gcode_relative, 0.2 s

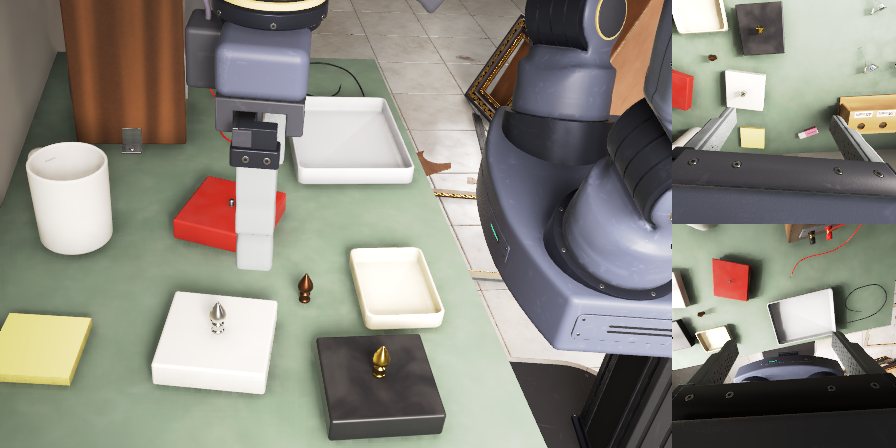R 445 -10 1115, 0 0 -100, 0 -100 0, 110. L 456 440 1048, 0 0 -100, 0 100 0, 110. Camera 432 850 1320, -5 -81 -58, -100 0 9

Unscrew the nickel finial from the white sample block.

T1 G91 G1 X0.5 Y-0.2 Z0.4
T2 G91 G1 X0.4 Y-0.2 Z0.0 A0.0 B0.0 C0.0 S70.0
